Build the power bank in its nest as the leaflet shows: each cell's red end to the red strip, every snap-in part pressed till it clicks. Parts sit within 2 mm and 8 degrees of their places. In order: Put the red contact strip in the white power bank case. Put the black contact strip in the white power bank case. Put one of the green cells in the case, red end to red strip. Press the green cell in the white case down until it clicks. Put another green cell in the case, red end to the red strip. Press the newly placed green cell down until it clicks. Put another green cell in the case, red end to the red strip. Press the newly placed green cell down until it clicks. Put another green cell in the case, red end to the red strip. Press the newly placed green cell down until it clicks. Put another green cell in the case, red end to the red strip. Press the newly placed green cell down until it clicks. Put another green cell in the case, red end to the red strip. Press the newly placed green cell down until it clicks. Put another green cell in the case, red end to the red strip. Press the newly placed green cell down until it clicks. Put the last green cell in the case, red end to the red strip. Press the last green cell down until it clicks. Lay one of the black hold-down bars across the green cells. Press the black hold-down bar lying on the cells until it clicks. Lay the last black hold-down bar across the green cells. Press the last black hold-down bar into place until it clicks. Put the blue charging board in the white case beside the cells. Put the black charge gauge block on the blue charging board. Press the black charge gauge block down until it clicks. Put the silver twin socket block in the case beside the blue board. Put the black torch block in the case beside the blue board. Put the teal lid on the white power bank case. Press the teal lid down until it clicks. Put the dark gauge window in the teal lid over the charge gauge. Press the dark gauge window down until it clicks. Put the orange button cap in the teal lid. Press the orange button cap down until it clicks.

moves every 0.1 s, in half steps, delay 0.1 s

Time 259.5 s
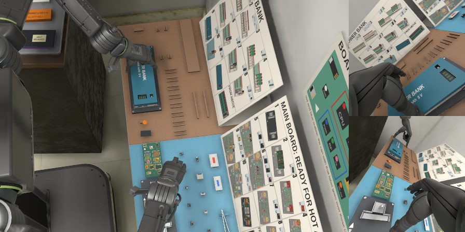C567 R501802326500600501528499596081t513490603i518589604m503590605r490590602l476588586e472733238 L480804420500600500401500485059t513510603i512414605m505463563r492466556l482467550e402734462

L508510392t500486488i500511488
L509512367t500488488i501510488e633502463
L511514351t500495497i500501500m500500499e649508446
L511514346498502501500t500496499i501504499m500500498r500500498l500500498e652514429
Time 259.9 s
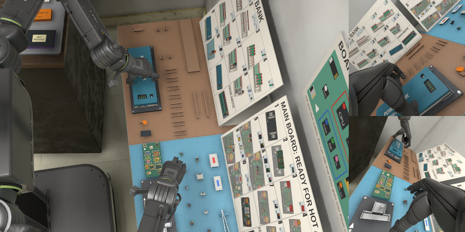C567 R501802326500600500528499596081t513490603i518589604m503590605r490590602l476588586e472733238 L481806406499600500401499485034t513493594i513429594m505463563r492466556l482467550e415734459

L509516347t500498498i500502498m501500500r500500499l501500500e650520410
L506522360498502501500t500499498i500502498m500501500
L505528380t500497498i500502499m500500498r500500499l500499499e613522406
L503536414t500500499i500499499m500501500r500500501l500499500e582516425
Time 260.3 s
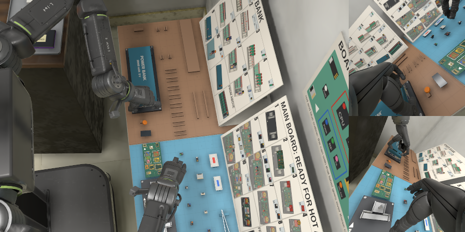C567 R501802326500600501528499596081t513490603i518589604m503590605r490590602l476588586e472732238 L482809382498600500401498486029t513489592i513433592m505463562r492466555l482467550e439737447

L501540451t499501502i500502498m501500500r500499500e551512449
L500530478t500500499i500498499m500500502r500500501l500500501
Lt500500499i500500499
hold
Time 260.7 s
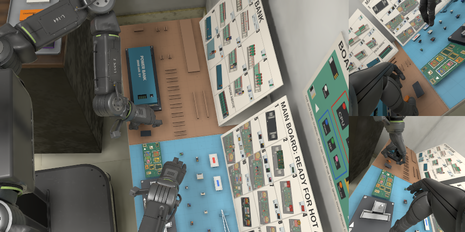C567 R501802326500600501528499596081t513490603i518589604m503590605r490590602l476588586e471733238 L483814371498600500401498486028t513489593i513433591m506464562r492466555l482467550e449739437

Li500501500
L497500499
hold
L497500499500502500500
L497498495500506500500
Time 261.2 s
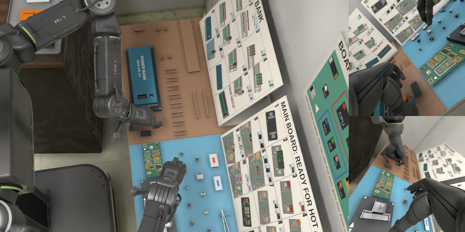C567 R501802326500600501528499596081t513490603i518589604m503590605r490590602l476588586e471733238 L483815371498600500401498486028t513489591i513433591m505463563r492466555l482467550e450740436

L497500490501512502500
L499506489
L499514494
L498526496
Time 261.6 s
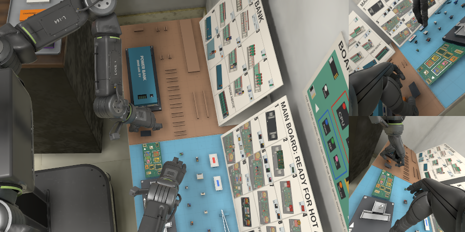C567 R501802326500600501528499596081t513490603i518589604m503590605r490590602l476588586e471733238 L483816369498600500400498491028t513489591i513433591m505463563r492466555l482467550e450740436

L497532499
L498528501
L498520501
hold
